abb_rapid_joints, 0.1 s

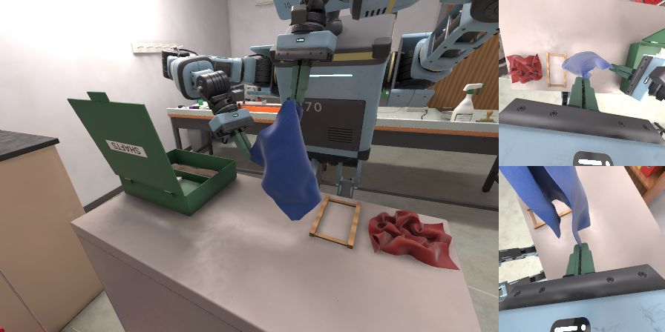R joints 130 52 -108 121 100 -45 -13, 460 -112 181, 16 56 -81, 97 -23 3, 2. L joints 144 18 -91 101 108 -88 75, 445 11 332, 19 -5 -98, -15 -99 2, 3. Torso joints 420. Base. Camera 943 169 420, -78 -45 -44, -48 88 -5
T_ROB_R: MoveAbsJ [130.1,51.7,-108.3,120.9,100.5,-44.6,-13.0], vmax, fine, tool0;
T_ROB_R: g_MoveTo 1.9;
T_ROB_L: MoveAbsJ [143.7,17.6,-90.7,101.1,107.5,-88.3,75.4], vmax, fine, tool0;
T_ROB_L: g_MoveTo 2.6;
Set_torso [420.5];
Set_base [0.0,0.0,0.0];

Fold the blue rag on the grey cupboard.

T_ROB_R: MoveAbsJ [133.7,51.5,-109.4,121.3,102.8,-48.7,-14.4], vmax, fine, tool0;
T_ROB_L: MoveAbsJ [143.8,18.6,-90.7,102.1,108.7,-87.8,66.8], vmax, fine, tool0;
T_ROB_L: g_MoveTo 5.1;
Set_torso [419.1];
Set_base [0.0,-0.1,0.0];
